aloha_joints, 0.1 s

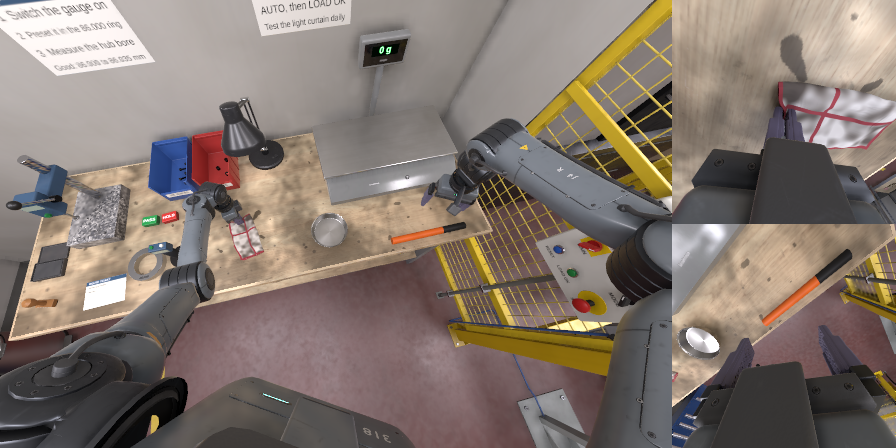R joints 96 21 -121 66 -66 16 137, 604 -215 268, 0 0 -100, 0 -100 0, 94. L joints 20 19 29 48 -33 -78 -50, 448 514 14, -7 -6 -100, -73 -67 9, 6. Torso joints 695. Base. Camera 214 16 902, 35 10 -93, 27 -96 0
[0.347, 0.328, 0.503, 0.833, -0.567, -1.358, -0.865, 0.07, 1.672, 0.374, -2.103, 1.150, -1.149, 0.283, 2.383, 1.00, 0.695, 0.000, 0.000, 0.000]

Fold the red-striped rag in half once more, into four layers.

[0.305, 0.300, 0.533, 0.937, -0.601, -1.398, -0.839, 0.06, 1.672, 0.376, -2.103, 1.154, -1.149, 0.282, 2.384, 1.00, 0.694, 0.000, 0.000, 0.000]
